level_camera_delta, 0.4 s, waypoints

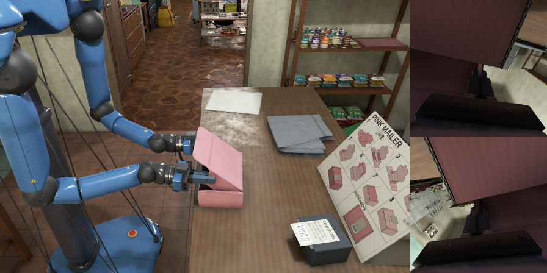R 8 648 705, 99 0 -16, 16 -8 98, 6. L 27 649 904, 100 0 -3, 3 7 100, 6. Base. Camera 1571, -1 56 83, 100 2 0

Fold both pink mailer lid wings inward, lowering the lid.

R498507500500500495494 L498506500499500495494 B500500500
